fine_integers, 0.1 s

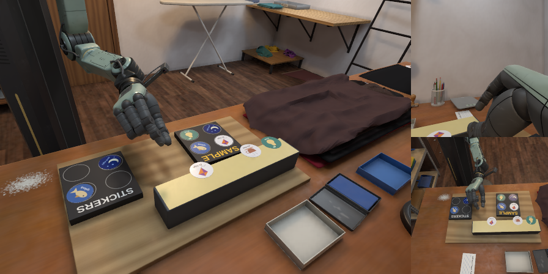R 373 -431 140, 56 -58 -59, -25 -80 55, 12, tips 19 34 149, 21 79 151, 8 52 90, -13 49 80. Base. Camera 430 -871 457, 7 81 -58, 100 -5 6
37320,-43122,14040,23451,-625,8456,1229,1935,3434,14899,2069,7922,15068,802,5223,8987,-1349,4855,7985,0,0,0

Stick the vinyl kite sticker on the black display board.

38658,-42849,14067,23163,-1150,8207,1193,1926,3460,14892,2116,7878,15059,799,5227,8918,-1353,4869,7927,-1,0,-2
